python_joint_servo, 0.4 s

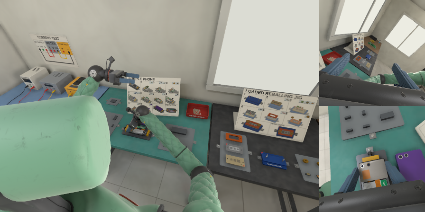R joints 41 4 -57 92 -127 80 -28, 681 286 50, -2 54 -84, 100 3 0, 68. L joints 33 41 -10 121 -73 62 -12, 688 189 465, 21 -97 -12, -91 -24 33, 110. Torso joints 741. Base. Camera 50 -183 916, 70 26 -67, 32 -95 -4
right.servo_j([0.710, 0.070, -1.000, 1.604, -2.220, 1.391, -0.485])
right.gripper.move(0.068)
left.servo_j([0.570, 0.713, -0.179, 2.106, -1.266, 1.085, -0.207])
left.gripper.move(0.110)
torso.move(0.741)
base.move(0.000, 0.000, 0.000)

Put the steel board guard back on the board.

right.servo_j([0.710, 0.070, -1.001, 1.606, -2.221, 1.393, -0.483])
right.gripper.move(0.086)
left.servo_j([0.569, 0.713, -0.178, 2.107, -1.266, 1.085, -0.207])
